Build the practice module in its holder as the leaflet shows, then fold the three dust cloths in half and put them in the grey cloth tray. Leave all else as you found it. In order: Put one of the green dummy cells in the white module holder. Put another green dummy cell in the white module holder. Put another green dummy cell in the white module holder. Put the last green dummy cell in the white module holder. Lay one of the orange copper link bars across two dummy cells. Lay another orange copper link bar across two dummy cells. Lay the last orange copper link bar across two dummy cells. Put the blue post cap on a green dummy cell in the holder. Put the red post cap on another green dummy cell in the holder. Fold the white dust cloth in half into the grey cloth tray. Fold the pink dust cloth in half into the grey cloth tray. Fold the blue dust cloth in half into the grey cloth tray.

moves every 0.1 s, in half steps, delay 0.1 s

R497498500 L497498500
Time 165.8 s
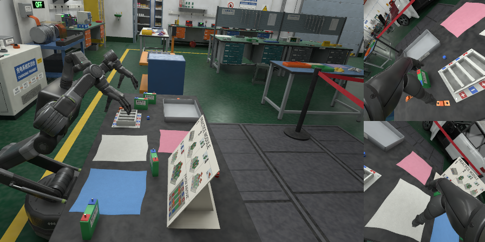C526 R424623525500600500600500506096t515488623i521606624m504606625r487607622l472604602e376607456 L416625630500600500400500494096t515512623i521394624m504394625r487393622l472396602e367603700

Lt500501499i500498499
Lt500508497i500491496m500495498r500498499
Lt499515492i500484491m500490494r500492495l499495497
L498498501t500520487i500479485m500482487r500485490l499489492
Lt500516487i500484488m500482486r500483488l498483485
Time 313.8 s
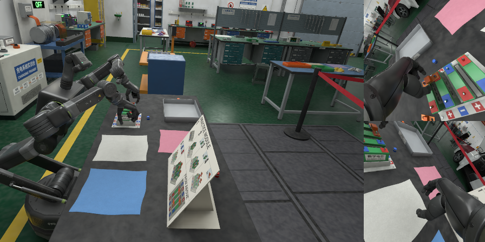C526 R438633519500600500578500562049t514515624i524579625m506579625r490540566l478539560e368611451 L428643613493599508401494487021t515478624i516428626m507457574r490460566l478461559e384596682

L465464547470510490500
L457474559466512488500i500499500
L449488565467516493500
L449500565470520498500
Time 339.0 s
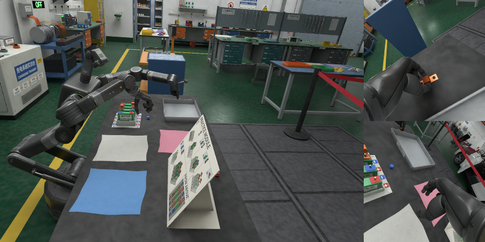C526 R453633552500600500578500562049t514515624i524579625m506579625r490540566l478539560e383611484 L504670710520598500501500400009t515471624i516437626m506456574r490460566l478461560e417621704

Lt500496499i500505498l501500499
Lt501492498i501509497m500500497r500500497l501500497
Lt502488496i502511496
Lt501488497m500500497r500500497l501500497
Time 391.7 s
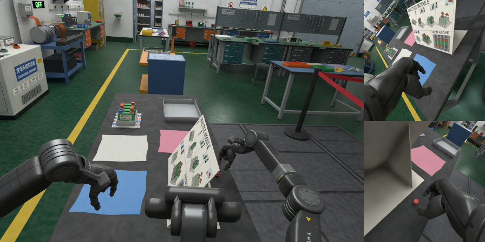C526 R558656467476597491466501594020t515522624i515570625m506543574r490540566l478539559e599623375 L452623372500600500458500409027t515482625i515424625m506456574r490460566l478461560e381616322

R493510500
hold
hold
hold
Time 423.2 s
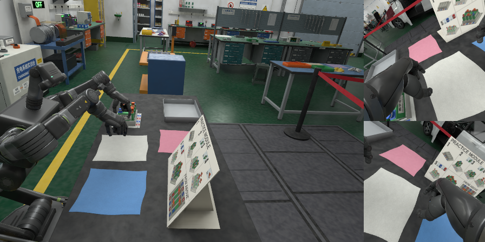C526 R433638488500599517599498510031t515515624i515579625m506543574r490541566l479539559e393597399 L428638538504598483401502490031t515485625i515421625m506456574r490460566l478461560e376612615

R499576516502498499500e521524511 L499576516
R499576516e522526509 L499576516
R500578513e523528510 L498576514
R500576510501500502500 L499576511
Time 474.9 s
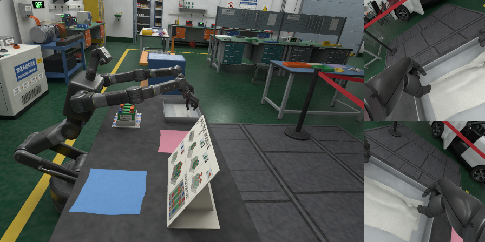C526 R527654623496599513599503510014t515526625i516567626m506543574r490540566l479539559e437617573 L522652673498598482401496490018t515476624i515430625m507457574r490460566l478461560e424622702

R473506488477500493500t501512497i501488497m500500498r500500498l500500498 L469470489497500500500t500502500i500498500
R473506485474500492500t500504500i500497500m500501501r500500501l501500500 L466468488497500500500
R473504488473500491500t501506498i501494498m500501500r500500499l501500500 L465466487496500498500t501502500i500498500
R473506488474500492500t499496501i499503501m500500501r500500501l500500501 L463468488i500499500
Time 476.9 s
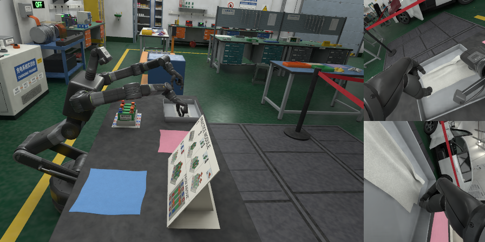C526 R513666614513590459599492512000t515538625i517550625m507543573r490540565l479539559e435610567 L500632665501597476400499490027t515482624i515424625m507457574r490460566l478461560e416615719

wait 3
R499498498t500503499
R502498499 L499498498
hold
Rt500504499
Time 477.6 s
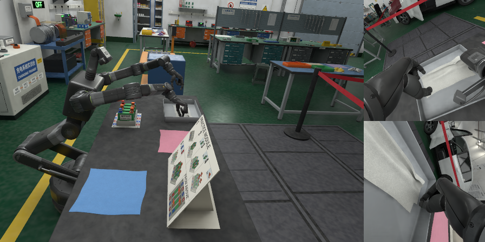C526 R513666614513590459599492512000t515538625i517550625m506543574r490540566l479539559e435610567 L501632665502597476400499490027t515482624i515424625m507457574r490460566l478461560e416615719

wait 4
Rt500503499
Ri500502500
hold
Rt500504499i500501500
hold
hold
hold
Ri500502500
Rt500503499
hold
hold
Rt500504499
Ri500501500
hold
hold
hold
Rt500503499
Ri499502500
hold
Rt500504499i500502500
Rm500500499
Rr500500499
hold
hold
Rt500503499
hold
R500500500
R503504500
R503506500
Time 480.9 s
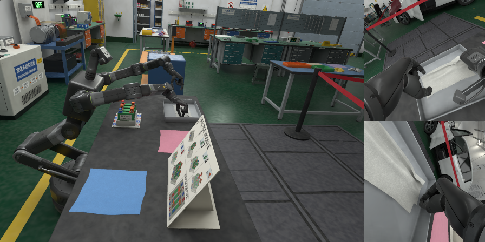C526 R513666614513590459599492512000t514538625i518550625m506543573r490540565l479539559e435610567 L501632665502597476400499490027t515482624i515424625m507457574r490460566l478461560e416615719

R503506500
R500506500
R499506498
R497506500
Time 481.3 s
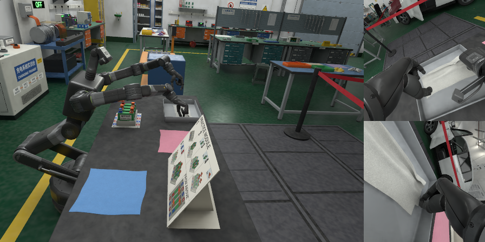C526 R514668614513590459599492512000t514538625i518550625m506543573r490540565l479539559e436611568 L501632665502597476400499490027t515482624i515424625m507457574r490460566l478461560e416615719

R499506498
R497506500
R499506498t502513496i502490496m500500499l500500499
R499498498t504527489i505476488m500500497r500500497l500500498
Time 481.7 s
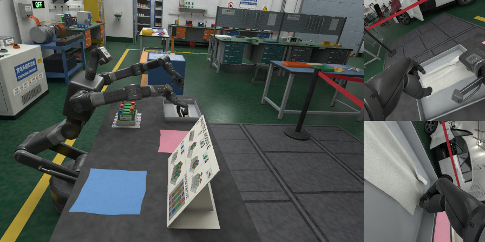C526 R514669614513590459599491512000t514538625i518550625m506543573r490540565l479539559e436612568 L501632665502597476400499490027t515482624i515424625m507457574r490460566l478461560e416615719

R499496498t506539479i507466477m500500497l501500497
Rt507539479i506467477m500500497r500500497l501501497
Rm500500497r500500497
R496496498t510523487i504485488m500500497l501501498
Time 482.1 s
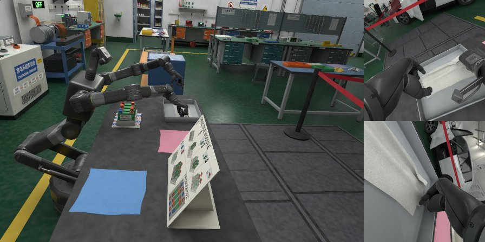C526 R514669614513590459599492512000t509553619i520532617m506544570r490540562l479539556e436612568 L501633665501597476400499490027t515482624i515424625m507457574r490460566l478461560e417615719

Rt510522488m500500497r500500497l500500498
Rt509518490i502491494m500500497l500500498
R499500498t508511495i501498499m500500497r500501497l500500498
Rt507503499i500505503m500500497r500501497l500501498
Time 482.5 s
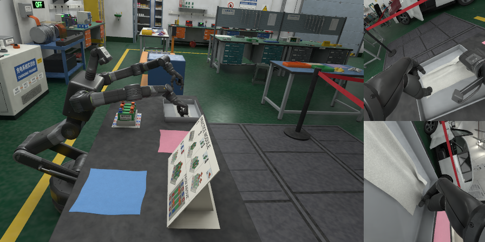C526 R514669614513590459599492512000t509555618i520532616m506546568r490540559l479540554e436612568 L501632665502597476400499490027t515482624i515424625m507457574r490460566l478461560e416615719

R494502499t506494503i500511506m500500497l500501498
R492502499t505489504i499514507m500500497r500501498l500501498
R487502500m500499498r500502500l500501500
R487504500t506505498i501495497m500498500r500501502l501500502
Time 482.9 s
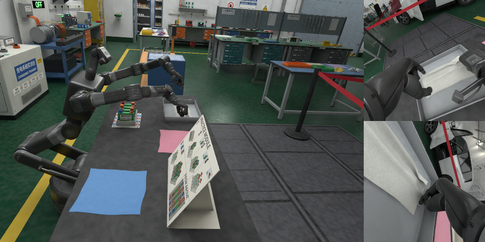C526 R513670614513590459599491512000t509551619i520540621m506546565r490541556l478541551e436612567 L501632665502597476400499490027t515482624i515424625m507457574r490460566l478461560e416615719

R486504498t508520490i505480486
R486500498t510527485i507475481m500499500r499500501l500500501
R484500499t510525486m500500499r499501499l500500499
R484498499t510521488i504486489m500500498r500501498
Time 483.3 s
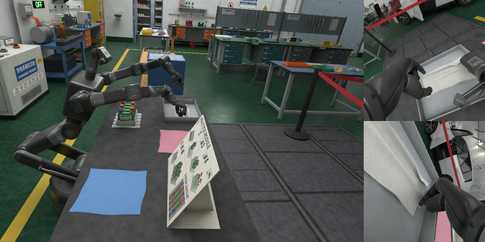C526 R511670614513590459599492512000t509554618i520532616m506545565r490542558l479541553e436612566 L501632665502597476400499490027t515482624i515424625m507457574r490460566l478461560e417615719

R484498499t510520489i503488491l500500499
R484498499
R486500501m500499499l500501499
R486502501t509519491i503486490
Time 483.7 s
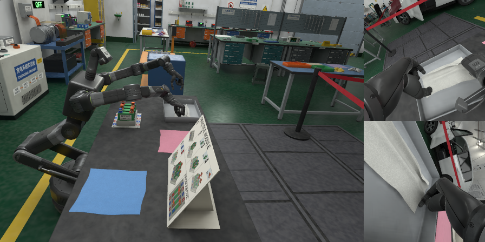C526 R509670614513590459599491512000t509557616i521531616m506546564r490543556l478541551e435611565 L501632665502597476400499490027t515482624i515424625m507457574r490460566l478461560e416615719

R486502501
R488504501t509519490i503485489
Rt510520488m500499498
R496504498
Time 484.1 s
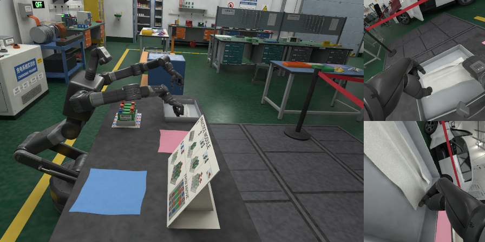C526 R507670615513590459599491512000t508556618i520531617m506546565r490543556l478542551e435610564 L501632665502597476400499490027t515482624i515424625m507457574r490460566l478461560e416615719

Rm500499499
hold
Ri503488490
Rt510518490
hold
Ri502490492
R497500500i502491493
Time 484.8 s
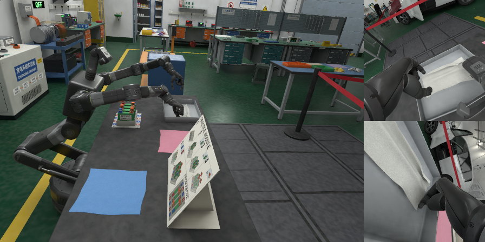C526 R506671615513590459599492512000t510559616i521526613m506548564r490543556l478542551e435611564 L501632665502597476400499490027t515482624i515424625m506457574r490460566l478461560e417615719

hold
Rt508516491m501498500
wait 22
R499494498
R499492498
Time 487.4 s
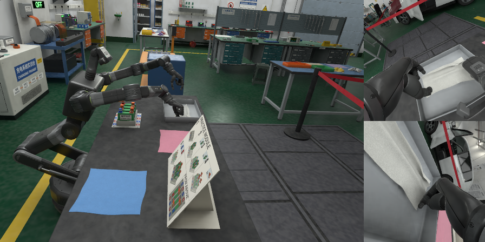C526 R506671615513590459599492512000t511560616i521526613m506548565r490543556l478542551e435611564 L501632665502597476400499490027t515482624i515424625m506457574r490460566l478461560e417615719

R498484497
R498478497
R498476497
R500476497m500498500
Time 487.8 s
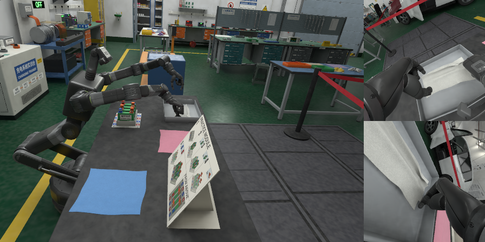C526 R506668614513590459599492512000t511560616i521526613m506548565r490543556l478542551e435610564 L501632665502597476400499490027t515482624i515424625m507457574r490460566l478461560e416615719

R502476499t505508496i500500499m500499500r500499502l500499501
R503476500t502497502i498514508m500498504r500498506l501498505
R501476502t500479506i496530512m500495507r500498505l501497506
R501476502t502479507i497527512m500496506r500499507l501498506
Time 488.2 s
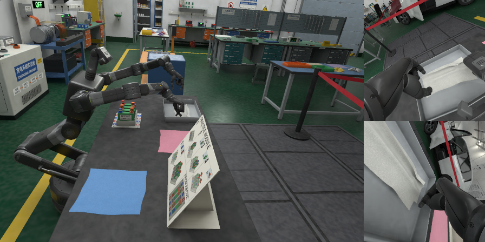C526 R507664614513590459599492512000t510558617i520531616m506548566r490541560l478540554e434608564 L501632665502597476400499490027t515482624i515424625m507457574r490460566l478461560e416615719

R500478500t503478505i498527508l500499504
R500482500t503486503i499516504m500499503r500499503l500500502
R500486500t504486502i499514501m500499503r500500502l500500502
R500488500t502487501i498511500
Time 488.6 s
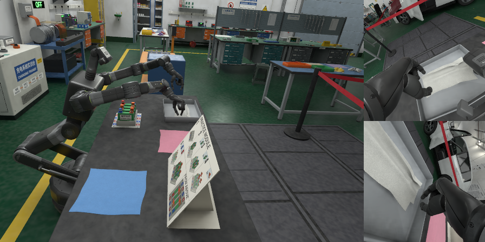C526 R507661615513590459599492512002t512535623i518560626m506544573r490540565l478539559e434607564 L501632665502597476400499490027t515482624i515424625m507457574r490460566l478461560e416615719

hold
Rt501495500
hold
Rt501500500
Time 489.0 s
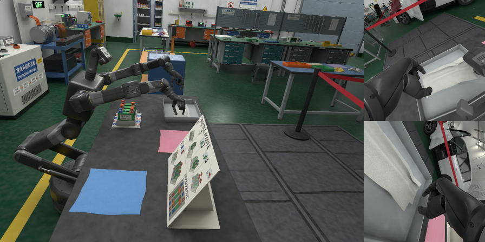C526 R508660615513590459599492512018t514524624i516570626m506544574r490541566l479539560e434607565 L501632665502597476400499490027t515482624i515424625m506457574r490460566l478461560e416615719

hold
Ri499500499
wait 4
R500498500502500499500t501499500i500501500
R502498499502498496500t501498500i500503500
R503498498504498495500
R503498498505498494500t500497500i500504500
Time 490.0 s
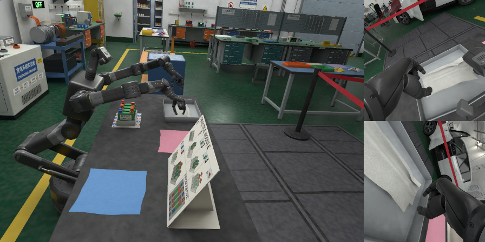C526 R508660615514591460599490513019t515523624i515571625m506544574r490541566l479539560e434607564 L501632665502597476400499490027t515482624i515424625m507457574r490460566l478461560e416615719

R506498498508498491500t500497500
R509500498509496488500t500496500i500503500
R510500497510496487500t500496500i500503500e500502487
R512500499510496487500
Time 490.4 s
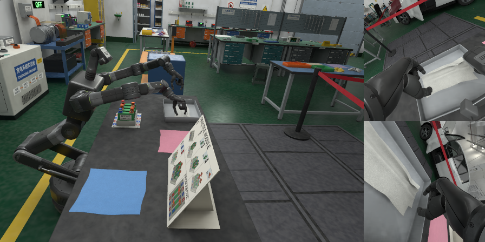C526 R510660615521591465598483514025t515519624i515575625m506544574r490541566l479539560e434607562 L501632665502597476400499490027t515482624i515424625m507457574r490460566l478461560e416615719

R510498497510498487500t500496500i500504500
R509498498510496487500i500502500
R509500498511496489500t500495500i500505500
R509500498511496489500t500497500i500502500
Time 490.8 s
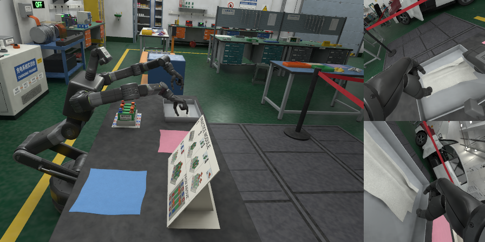C526 R513660615529591471596475515031t515515624i515579625m506544574r490541566l479539560e434607558 L501632665502597476400499490027t515482624i515424625m507457574r490460566l478461560e417615719

R506500498509498488500t500495500i500505500
R504502499509498488500
R506504498
R509508498
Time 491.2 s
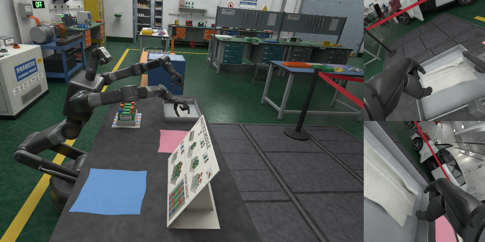C526 R514661615536591478593467514038t515510624i515584625m506544574r490541566l479539560e434609555 L501632665502597476400499490027t515482624i515424625m507457574r490460566l478461560e417615719

R507508500
R504508502
R501504502
R500502500
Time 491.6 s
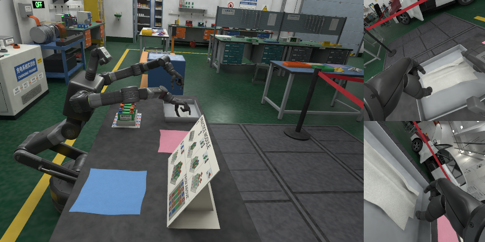C526 R516663615536591478593466514039t515510624i515584625m506544574r490541566l479539560e434611555 L501632665502597476400499490027t515482624i515424625m507457574r490460566l478461560e417615719

hold
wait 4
R499500498
R499502498
R500506497
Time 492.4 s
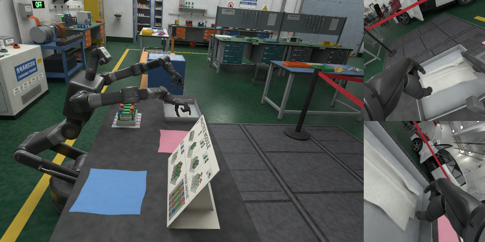C526 R516663615536591478593466514039t515510624i515584625m506544574r490541566l479539560e434611555 L501632665502597476400499490027t515482624i515424625m507457574r490460566l478461560e417615719

R502506499
R500506497
R499506498
R497506500
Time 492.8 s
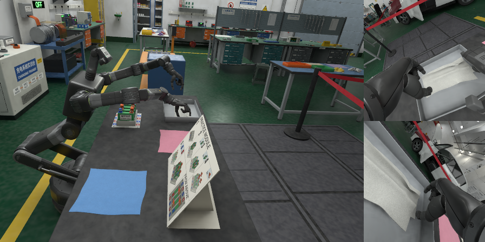C526 R517665615536591478593466514039t515510624i515584625m506544574r490541566l479539560e435612555 L501632665502597476400499490027t515482624i515424625m507457574r490460566l478461560e417615719

R497506500
R498506501
R497508500
R499498498
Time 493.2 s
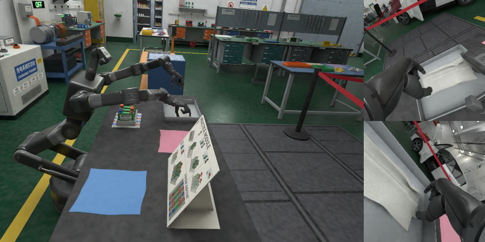C526 R517666615536591478593466514039t514510624i515584625m506544574r490541566l479539560e435613555 L501632665502597476400499490027t515482624i515424625m507457574r490460566l478461560e417615719

R499496498t502499501
Rt502498501
hold
Rt502499500
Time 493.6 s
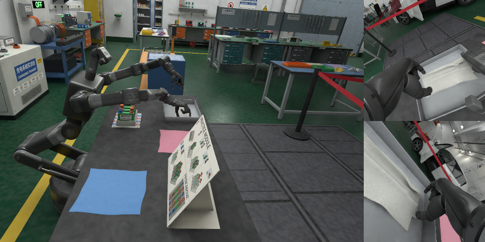C526 R517666615536591478593467514039t514510625i515584625m506544574r490541566l479539560e435613555 L501632665502597476400499490027t515482624i515424625m507457574r490460566l478461560e417615719

hold
Rt502498500
R499500498
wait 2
R497502500
R496502501
R493500500
R489500499
R486500498
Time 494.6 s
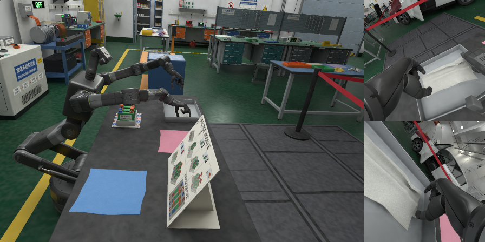C526 R516666615536591478593467514038t515510624i515584625m506544574r490541566l479539560e435613555 L501632665502597476400499490027t515482624i515424625m507457574r490460566l478461560e417615719

R484500499
R483502501t501496500
R483500501
R484500499
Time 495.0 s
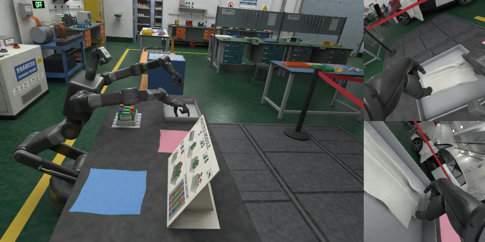C526 R514666615536591478593466514038t515511624i515584625m506544574r490541566l479539560e434613554 L501632665502597476400499490027t515482624i515424625m507457574r490460566l478461560e417615719

R484500499t502495500
R484502499
R483502501
R484502499t502495500
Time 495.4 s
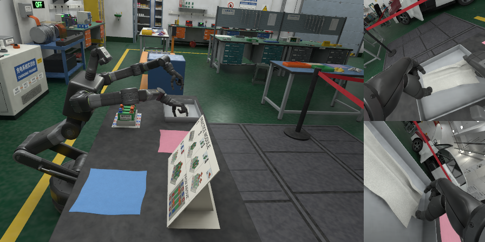C526 R511666615536591478593466514038t515510624i515584625m506544574r490541566l479539560e434612553 L501632665502597476400499490027t515482624i515424625m507457574r490460566l478461560e417615719

R484500499
R486500498t502494500
R490502500t501494500
hold
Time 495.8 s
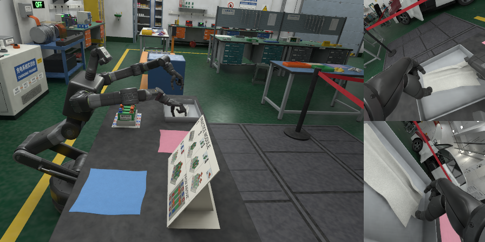C526 R509666615536591478593466514039t515510624i515584625m506544574r490541566l479539560e434612552 L501632665502597476400499490027t515482624i515424625m507457574r490460566l478461560e417615719

R497502500
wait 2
R497498500 L500500500
R497492500 L504504502500502500500
R499484498 L510512503500504500500
